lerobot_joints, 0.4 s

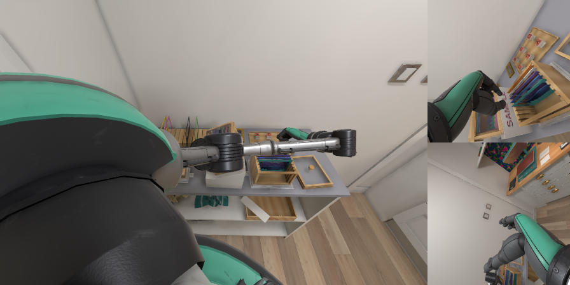R joints -2 40 48 122 -93 70 -97, 417 -384 556, 52 86 3, 82 -48 -32, 96, tips 15 -12 123, 21 106 124, 4 106 125, -13 107 122, -28 104 102. L joints 52 4 -55 59 -6 -114 66, 535 164 198, -31 42 -85, -69 -71 -10, 3, tips 15 -34 124, 16 -60 125, 6 -44 74, -10 -40 66, -22 -39 59. Torso joints 449. Base. Head 45 46. Camera 57 56 669, 49 49 -72, 71 -71 0
{"right_j1.pos": -2.0, "right_j2.pos": 39.5, "right_j3.pos": 48.0, "right_j4.pos": 122.3, "right_j5.pos": -92.8, "right_j6.pos": 69.5, "right_j7.pos": -97.3, "right_grip.pos": 100, "right_thumb_x.pos": 14.9, "right_thumb_y.pos": -12.0, "right_thumb_z.pos": 123.1, "right_index_x.pos": 21.1, "right_index_y.pos": 105.6, "right_index_z.pos": 124.2, "right_middle_x.pos": 3.9, "right_middle_y.pos": 106.3, "right_middle_z.pos": 125.3, "right_ring_x.pos": -12.5, "right_ring_y.pos": 106.7, "right_ring_z.pos": 121.6, "right_little_x.pos": -28.1, "right_little_y.pos": 104.4, "right_little_z.pos": 102.2, "left_j1.pos": 52.5, "left_j2.pos": 4.4, "left_j3.pos": -55.2, "left_j4.pos": 59.2, "left_j5.pos": -6.1, "left_j6.pos": -114.0, "left_j7.pos": 66.2, "left_grip.pos": 4, "left_thumb_x.pos": 14.8, "left_thumb_y.pos": -33.6, "left_thumb_z.pos": 124.5, "left_index_x.pos": 15.6, "left_index_y.pos": -60.1, "left_index_z.pos": 125.3, "left_middle_x.pos": 6.1, "left_middle_y.pos": -44.0, "left_middle_z.pos": 73.8, "left_ring_x.pos": -9.6, "left_ring_y.pos": -40.2, "left_ring_z.pos": 65.9, "left_little_x.pos": -21.5, "left_little_y.pos": -38.8, "left_little_z.pos": 59.2, "t1.pos": 448.7, "forward.pos": 0.0, "left.pos": 0.0, "turn_left.pos": 0.0, "pan.pos": 45.0, "tilt.pos": 46.3}

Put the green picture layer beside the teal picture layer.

{"right_j1.pos": -2.2, "right_j2.pos": 39.3, "right_j3.pos": 48.0, "right_j4.pos": 122.4, "right_j5.pos": -92.9, "right_j6.pos": 69.5, "right_j7.pos": -97.5, "right_grip.pos": 100, "right_thumb_x.pos": 14.9, "right_thumb_y.pos": -12.0, "right_thumb_z.pos": 123.1, "right_index_x.pos": 21.1, "right_index_y.pos": 105.6, "right_index_z.pos": 124.3, "right_middle_x.pos": 3.9, "right_middle_y.pos": 106.3, "right_middle_z.pos": 125.3, "right_ring_x.pos": -12.6, "right_ring_y.pos": 106.7, "right_ring_z.pos": 121.6, "right_little_x.pos": -28.2, "right_little_y.pos": 104.3, "right_little_z.pos": 102.2, "left_j1.pos": 51.3, "left_j2.pos": 10.7, "left_j3.pos": -40.9, "left_j4.pos": 60.5, "left_j5.pos": 2.4, "left_j6.pos": -108.6, "left_j7.pos": 47.1, "left_grip.pos": 4, "left_thumb_x.pos": 14.8, "left_thumb_y.pos": -33.4, "left_thumb_z.pos": 124.5, "left_index_x.pos": 15.4, "left_index_y.pos": -60.8, "left_index_z.pos": 125.1, "left_middle_x.pos": 6.1, "left_middle_y.pos": -43.9, "left_middle_z.pos": 73.9, "left_ring_x.pos": -9.7, "left_ring_y.pos": -40.4, "left_ring_z.pos": 65.5, "left_little_x.pos": -21.4, "left_little_y.pos": -38.8, "left_little_z.pos": 59.2, "t1.pos": 450.4, "forward.pos": 0.0, "left.pos": 0.0, "turn_left.pos": 0.0, "pan.pos": 45.0, "tilt.pos": 46.3}
